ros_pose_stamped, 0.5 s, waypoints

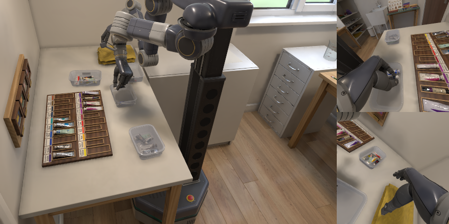R 252 -461 153, 0 0 -100, 100 0 0, 96, tips 15 -12 123, 21 106 124, 4 106 125, -13 107 122, -28 104 102. L 295 -132 80, 37 17 -92, 42 -91 0, 2, tips 16 -34 125, 16 -57 126, 7 -44 65, -10 -42 58, -22 -41 53. Base. Camera 451 947 804, -30 -72 -63, -95 31 9
right_pose: {position: {x: 0.2517, y: -0.4615, z: 0.1526}, orientation: {x: -0.707, y: -0.707, z: -0.002, w: 0.002}}
right_gripper: {position: 0.0960}
right_thumb: {thumb_x: 0.0150, thumb_y: -0.0121, thumb_z: 0.1231}
right_index: {index_x: 0.0211, index_y: 0.1057, index_z: 0.1242}
right_middle: {middle_x: 0.0040, middle_y: 0.1063, middle_z: 0.1253}
right_ring: {ring_x: -0.0125, ring_y: 0.1067, ring_z: 0.1216}
right_little: {little_x: -0.0281, little_y: 0.1044, little_z: 0.1022}
left_pose: {position: {x: 0.2953, y: -0.1322, z: 0.0799}, orientation: {x: -0.955, y: -0.213, z: -0.201, w: 0.043}}
left_gripper: {position: 0.0016}
left_thumb: {thumb_x: 0.0155, thumb_y: -0.0342, thumb_z: 0.1246}
left_index: {index_x: 0.0158, index_y: -0.0575, index_z: 0.1262}
left_middle: {middle_x: 0.0067, middle_y: -0.0440, middle_z: 0.0652}
left_ring: {ring_x: -0.0099, ring_y: -0.0419, ring_z: 0.0580}
left_little: {little_x: -0.0216, little_y: -0.0409, little_z: 0.0528}
base: {forward: 0.0000, left: 0.0000, turn_left: 0.000}

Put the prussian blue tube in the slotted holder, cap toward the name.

right_pose: {position: {x: 0.2517, y: -0.4615, z: 0.1525}, orientation: {x: -0.707, y: -0.707, z: -0.001, w: 0.001}}
right_thumb: {thumb_x: 0.0149, thumb_y: -0.0120, thumb_z: 0.1231}
left_pose: {position: {x: 0.3931, y: -0.1067, z: 0.0969}, orientation: {x: -0.964, y: -0.134, z: -0.227, w: 0.030}}
left_gripper: {position: 0.0000}
left_thumb: {thumb_x: 0.0166, thumb_y: -0.0388, thumb_z: 0.1235}
left_index: {index_x: 0.0166, index_y: -0.0519, index_z: 0.1246}
left_middle: {middle_x: 0.0067, middle_y: -0.0444, middle_z: 0.0668}
left_ring: {ring_x: -0.0099, ring_y: -0.0419, ring_z: 0.0600}
left_little: {little_x: -0.0213, little_y: -0.0411, little_z: 0.0530}
